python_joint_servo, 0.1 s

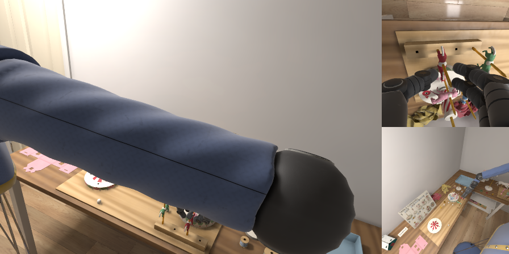R joints 80 71 -114 114 -39 -8 23, 622 -387 905, 20 31 -93, -24 93 26, 25, tips 0 -24 177, 15 23 178, -15 23 178. Torso joints 896. Base. Camera 17 -803 1645, 71 54 -45, 65 -76 10
arm.servo_j([1.401, 1.237, -1.984, 1.984, -0.689, -0.146, 0.399])
arm.gripper.move(0.025)
arm.move_thumb(0.000, -0.024, 0.177)
arm.move_index(0.015, 0.023, 0.178)
arm.move_middle(-0.015, 0.023, 0.178)
torso.move(0.896)
base.move(0.000, 0.000, 0.000)

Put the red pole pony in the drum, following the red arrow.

arm.servo_j([1.371, 1.224, -1.999, 1.964, -0.639, -0.155, 0.377])
arm.gripper.move(0.024)
arm.move_index(0.015, 0.023, 0.179)
